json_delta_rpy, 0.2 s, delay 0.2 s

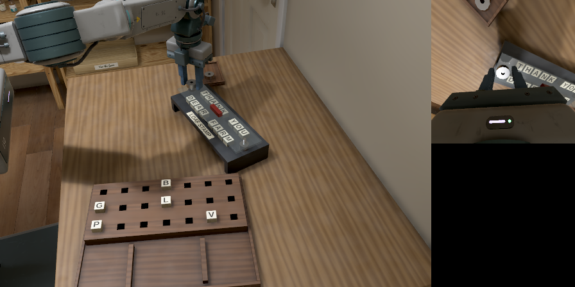R 654 -5 83, 0 0 -100, 66 -75 0, 38. Camera 448 -896 697, 21 70 -68, 95 -31 -2

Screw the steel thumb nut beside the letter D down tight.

{"arm": {"position": {"x": 0.0, "y": -0.1, "z": -0.4}, "rotation": {"roll": 0.0, "pitch": 0.0, "yaw": 22.5}}}
